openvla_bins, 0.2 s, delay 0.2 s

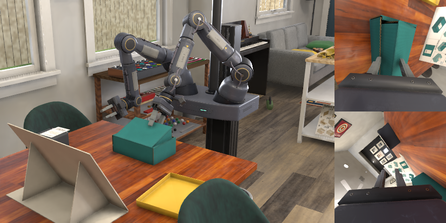R -306 11 1940, -56 33 -76, 47 88 3, 26. L -57 64 1788, -37 91 -20, -49 -37 -79, 53. Base. Camera 734, 0 -95 -31

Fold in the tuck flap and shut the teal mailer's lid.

101 134 126 145 114 154 61 129 134 131 148 132 113 116 128 128 128
